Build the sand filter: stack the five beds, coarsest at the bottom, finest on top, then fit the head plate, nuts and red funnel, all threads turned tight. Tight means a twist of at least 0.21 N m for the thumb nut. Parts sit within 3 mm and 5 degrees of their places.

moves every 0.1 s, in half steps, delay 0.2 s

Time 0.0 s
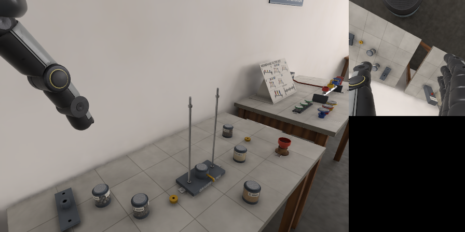C525 R462525286501600499456500410152t500408676i530590678m500590678r470590678e524358285

hold
B500500496
B500500487
B500500474
R502500504 B500500461
B500500449
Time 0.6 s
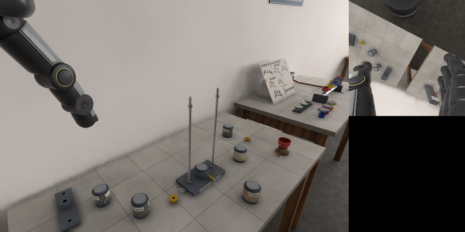C525 R463525289501600500454500411152t500408676i530590678m500590678r470590678e525358286

B500500439
R502500502 B500500431
B500500426
B500500424
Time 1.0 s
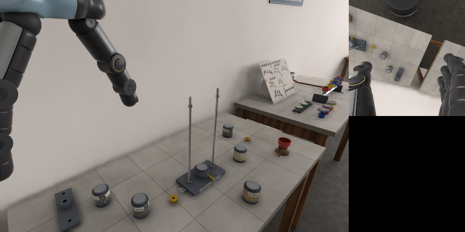C525 R471525307501600499443500418152t500408676i530590678m500590678r470590678e532358297

B500500424
B500500427
B500500432
B500500441
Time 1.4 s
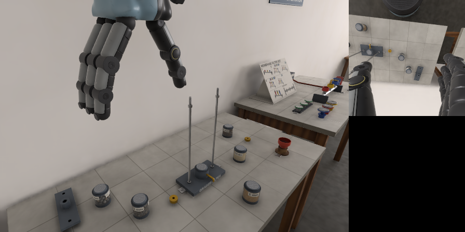C525 R490525338500600499425500434152t500408676i530590678m500590678r470590678e545358312

B500500450
B500500462
R498500498 B500500475
B501500489
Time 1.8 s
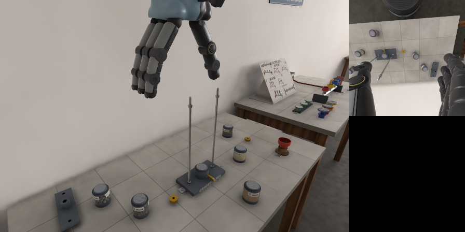C525 R508525356500600499416500446152t500408676i530590678m500590678r470590678e558358322

R496498498 B508500497
R496498498 B521500500
B538500500
B550500500
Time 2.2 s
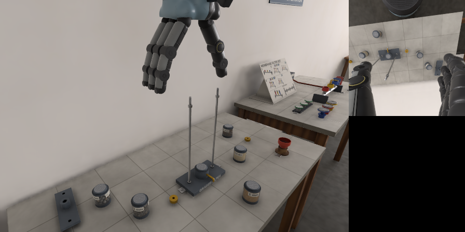C525 R510525360500600499414500449152t500408676i530590678m500590678r470590678e562358325

R498504506 B557500500
B557500500
B551500500
B539500500
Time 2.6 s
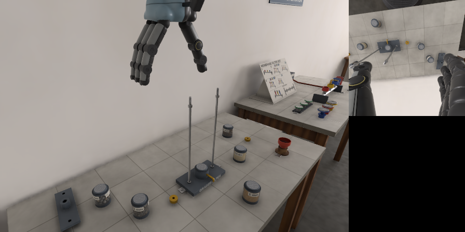C525 R499525378500600499414500449152t500408676i530590678m500590678r470590678e552358340

B523500500
hold
hold
hold
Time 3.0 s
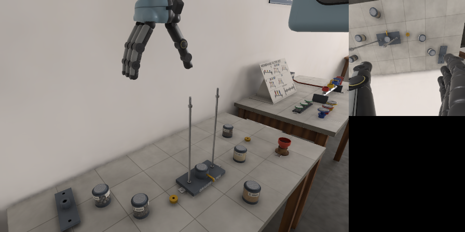C525 R492526390500600499414500449152t500408676i530590678m500590678r470590678e544358355

hold
hold
hold
hold
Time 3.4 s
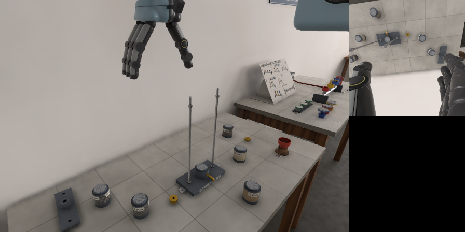C525 R492525390500600499414500449152t500408676i530590678m500590678r470590678e544358355

R486518497500496500500t500503500i500497500m500497500r500497500
R470540496500492500500t500507500i500493500m500493500r500493500
R449566490500486500500t500510500i500490500m500490500r500490500
R435580487500480500500t500511500i500490500m500490500r500490500
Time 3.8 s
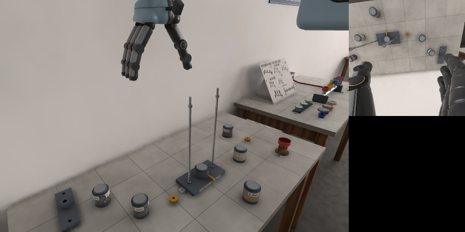C525 R492526389500600499414500449152t500408676i530590678m500590678r470590678e543359355

R427594482500478500500t500509499i500490499m500490499r500490499
R423598484502478500500t500508499i500490499m500490499r500490499
R421600481502476502500t500506500i500489500m500489500r500489500
R419598481502476502500t500506500i500489500m500489500r500489500
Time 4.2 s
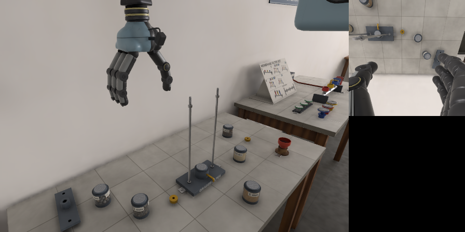C525 R480542387501600499421500438134t500420676i530577679m500577679r470577679e529371362

R421598481502476502500t500507500i500489500m500489500r500489500
R423600484502476502500t500508500i500488500m500488500r500488500
R423600484502476502500t500508499i500488500m500488500r500488500
R421600483502478502500t500509499i500488500m500488500r500488500
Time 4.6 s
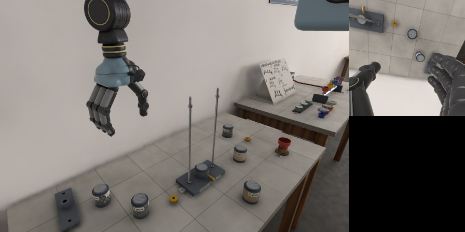C525 R462565383501600499434500425111t500428676i530562678m500562678r470562678e512389366

R421600483502478502500t500509500i500488500m500488500r500488500
R425602482502476502500t500510500i500495500m500495500r500495500
R437606485502476502500t500511500i500495500m500495500r500495500
R449610488500476502500t500511500i500497500m500497500r500497500
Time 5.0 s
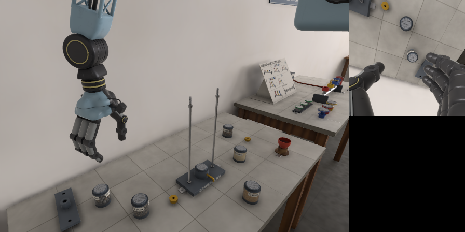C525 R446585380501600499447500415088t500438676i530548678m500548678r470548678e498410367

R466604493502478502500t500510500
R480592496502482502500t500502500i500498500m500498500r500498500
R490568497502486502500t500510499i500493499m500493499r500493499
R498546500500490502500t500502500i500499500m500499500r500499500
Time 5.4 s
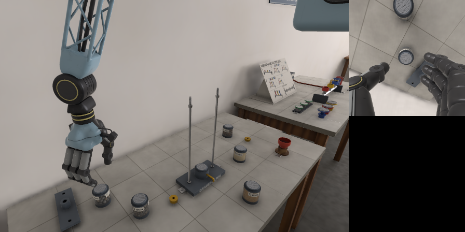C525 R437607377501600500461500408073t500449676i530545678m500545678r470545678e490433367

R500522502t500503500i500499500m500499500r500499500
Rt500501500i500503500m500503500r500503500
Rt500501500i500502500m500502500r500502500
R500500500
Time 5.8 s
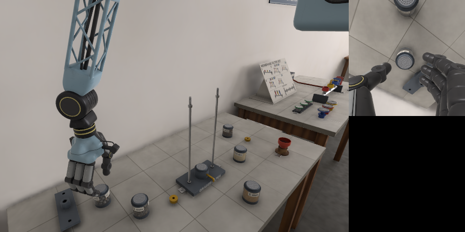C525 R436616377500600499467499406067t500452676i530543678m500543678r470543678e488444368

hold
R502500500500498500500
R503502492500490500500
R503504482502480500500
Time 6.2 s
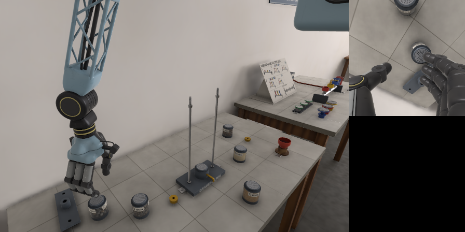C525 R436616377500600500467500406068t500453676i530544678m500544678r470544678e488444368

R504508472502470500500
R505510466500464500500
R507518468500464500500
R506528476500472500500
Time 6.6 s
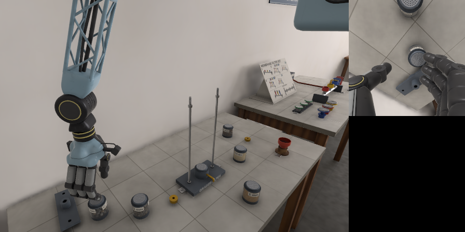C525 R436616374500600500479500402068t500453676i530544678m500544678r470544678e487443366

R503544482500482500500
R501554490500490500500
R500550496
R500536500
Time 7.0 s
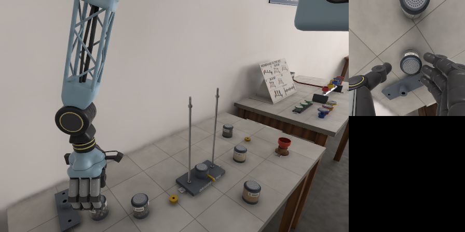C525 R437624369500600500500500400068t500453676i530544678m500544678r470544678e486448365

R500518500
R500506502
hold
hold
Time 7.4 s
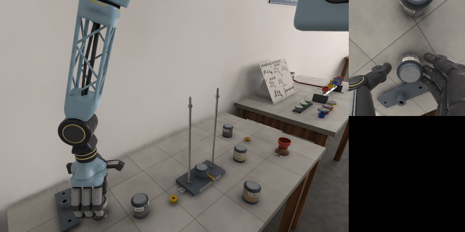C525 R437630368500600500501500400068t500453676i530544678m500545678r470544678e485455365

hold
R503500492
R503498486
R503498488
hold
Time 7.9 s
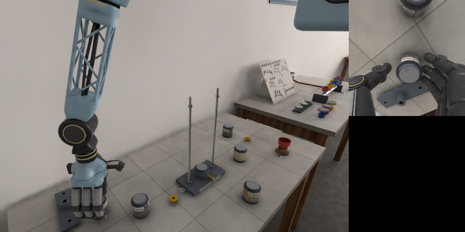C525 R437630368500600500501500400068t500453676i530544678m500545678r470544678e485455365

hold
R500500500
Rt500502500i500499500m500498500r500499500
Rt500505500i500495500m500495500r500495500
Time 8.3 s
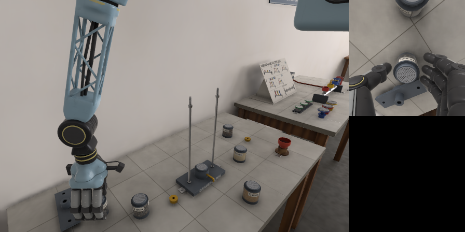C525 R438630367500600500501500400068t500453676i530544678m500545678r470544678e484455364

hold
Rt500505500i500495500m500495500r500495500
Rt500505500i500495500m500495500r500495500
Rt500505500i500495500m500495500r500495500
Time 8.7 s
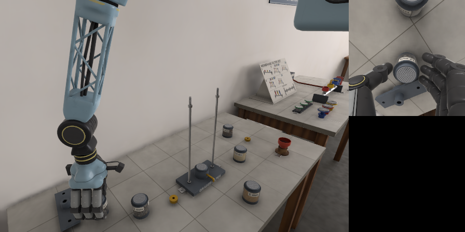C525 R437630367500600500501500400060t500457676i530540678m500540678r470540678e484455363

Rt500505500i500495500m500495500r500495500
Rt500499500i500495500m500495500r500495500
Rt500499500i500495500m500501500r500495500
Ri500495500r500495500
Ri500496500m500501500r500496500
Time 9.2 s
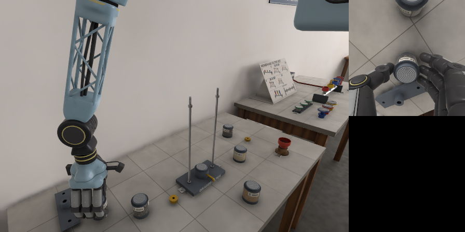C525 R437630367500600500501500400053t500461676i530534678m500536678r470534678e484455364

Ri500496500r500496500
Ri500496500r500496500
Ri500496500r500496500
Ri500496500r500496500
Ri500496500r500496500
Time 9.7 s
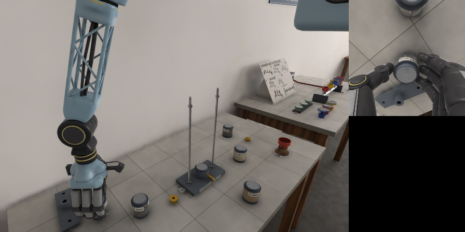C525 R437630367500600500501500400055t500459676i530527678m500537678r470527678e484455364

Ri500496500r500496500
Ri500496500r500496500
Ri500496500r500496500
Ri500496500r500495500
Ri500496500r500501500
Ri500496500
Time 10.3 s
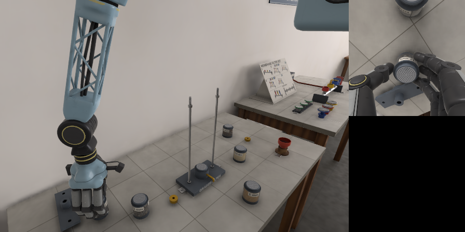C525 R437630367500600500501500400055t500459676i530521678m500537678r470522678e484455364

Ri500496500
Ri500495500
Ri500495500
Ri500495500
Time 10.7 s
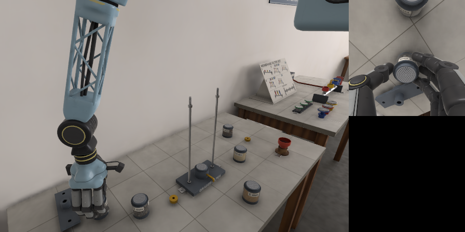C525 R437630367500600500501500400055t500459676i530518678m500537678r470523678e484455364

Ri500494500
Ri500494499
Ri500493499
Rt500504500i500497499m500498500r500498500
Rt500512498i500494497m500494499r500495499
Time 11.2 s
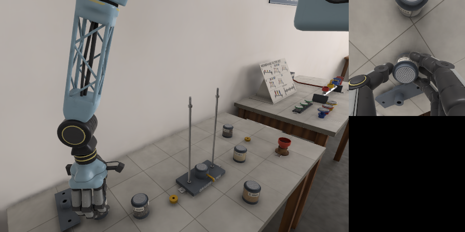C525 R437630367500600500501500400056t500458676i530513679m500537678r470523678e484455364

Rt500519495i500491495m500491498r500491497
R500496500t500520495i500489495m500491498r500490497
R500476500t500515497i500491497m500493499r500491498
R502448500500498500500t500513497r500492498
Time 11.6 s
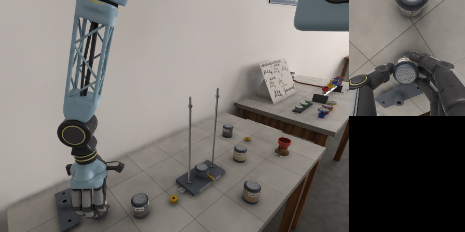C525 R437630367500600500501500400051t500461676i530512678m500535678r470522678e484455364

R508414499500494500500t500514497r500491497
R520394496500494498500t500517496i500490496m500492498r500490496
R547396494500494498500t500519496i500489496m500491498
R575412492500492500500t500520495m500490497r500489496
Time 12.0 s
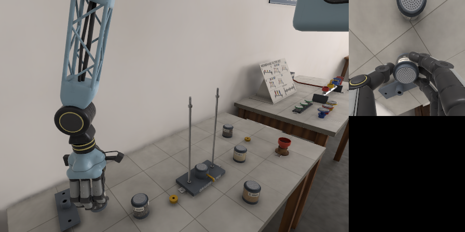C525 R439618366499600500503500400050t500461676i530511678m500535678r470522678e485446364

R605432489498492500500m500490498
R620446486498492500500
R628454483498494498500
R626456482500494498500
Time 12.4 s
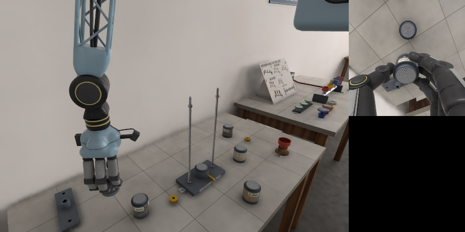C525 R452603365499600501508501400050t500461676i530511678m500534678r470521678e489423362

R626456482500492498500
R626456482500492498500
R628456485498494498500
R627456490498494498500e497466466
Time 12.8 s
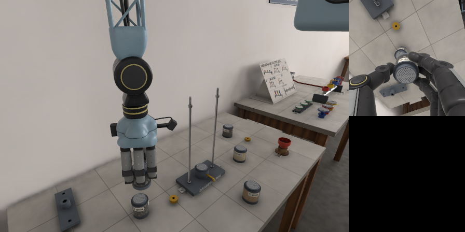C525 R481592361499600501514501401050t500461676i530511678m500534678r470521678e488409354

R629456499500492498500e504472480
R626454508500492498500e509476491
R623454522500492498500e523476514
R619456536500492498500e539476535
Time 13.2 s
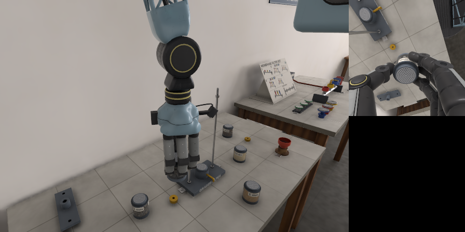C525 R506583360499600500518500402050t500461676i530511678m500534678r470521678e486402345

R614458556500492498500e557472557
R604460573500494498500
R581462589500494498500
R556470595500494498500
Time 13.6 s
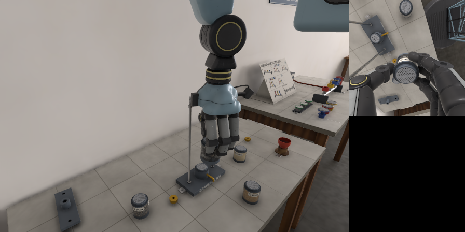C525 R527576366499600500523500403050t500461676i530511678m500534678r470521678e493397351

R518478594
R491486588500498500500e546484528
R471488582500498500500e483508491
R456492577e446526471
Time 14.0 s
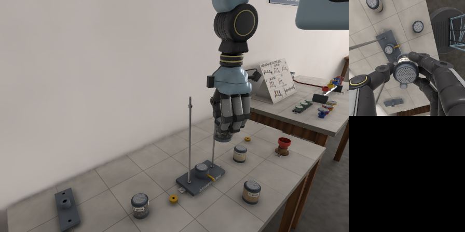C525 R539569387500600500527500404050t500461676i530511678m500534678r470521678e512389366

R446496572
R455498558
R471498540
R484498519
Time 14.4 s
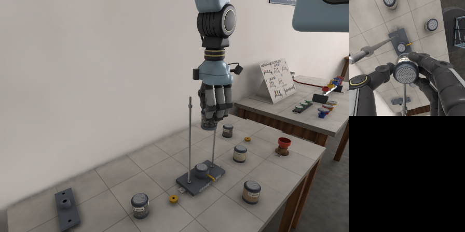C525 R530568402500600500528500404050t500461676i530511678m500534678r470521678e506392363

hold
R500498500
hold
R500504500
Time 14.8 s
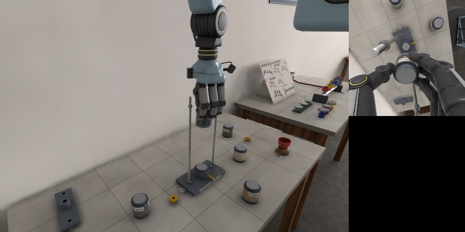C525 R527568406500600500528500404050t500461676i530511678m500534678r470521678e502395361

R500524502
R500550506498500498500
R501580508
R500604506
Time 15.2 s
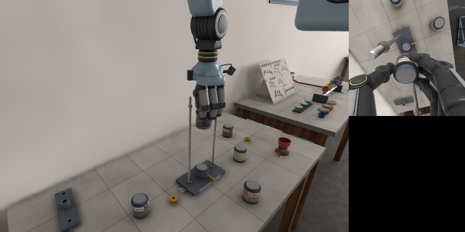C525 R527570406500600500528500404050t500461676i530511678m500534678r470521678e503396362

R502620502
R502622500
R500618500
R500606500
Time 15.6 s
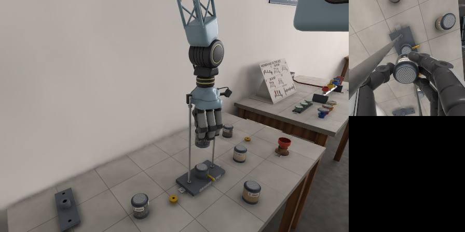C525 R528593407501600499528498404050t500461676i530511678m500534678r470521678e502413372

R500584500
R500562500
R498540502
R500524500
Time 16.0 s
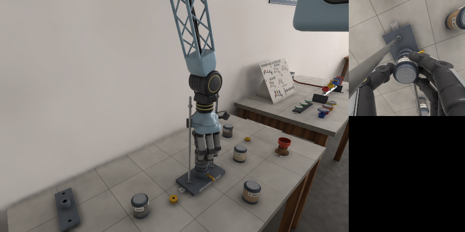C525 R528613407501600499528499404050t500461676i530511678m500534678r470521678e504432381

R500510502
hold
hold
R500500500
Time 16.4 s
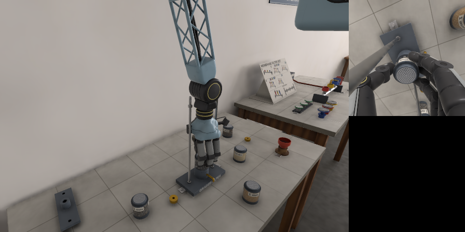C525 R528618407501600499528499404050t500462675i530511678m500535678r470522678e505438382

hold
hold
hold
R500498500
hold
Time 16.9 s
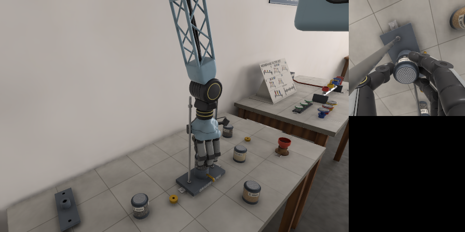C525 R528618407501600499528499404050t500462675i530511678m500534678r470522678e505437382

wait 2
R500500500t500517496i500491496r500490497
R500502502t500508499i500496499m500496499r500495499
Rt500499500i500501500m500501500r500501500
hold
Rt500499500
R500502502t500499500i500501500m500501500r500501500
Rt500498500i500502500m500502500r500502500
Rt500494500i500507500m500506500r500507500
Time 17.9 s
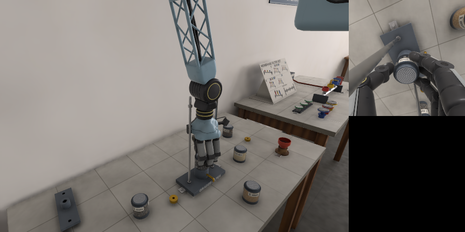C525 R528618407501600499528499404053t500460676i530512679m500536678r470523678e505438382

Rt500491500i500514499m500510500r500515500
Rt500489500i500521498m500511500r500521499
Rt500491500i500522499r500517500
Ri500517500m500503500r500509500
Rt500498500i500513501r500502500
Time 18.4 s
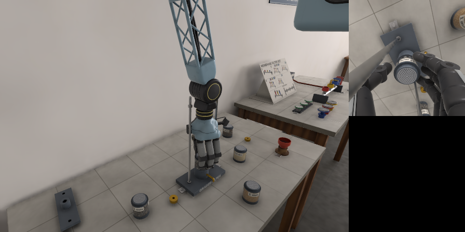C525 R528618407501600499528499404069t500453676i530524678m500545678r470536678e505438382

Rt500501500i500508501m500498500
R500498500t500502500m500497500
R500482500t500503500i500502500m500497500
R500458500t500503500m500497500
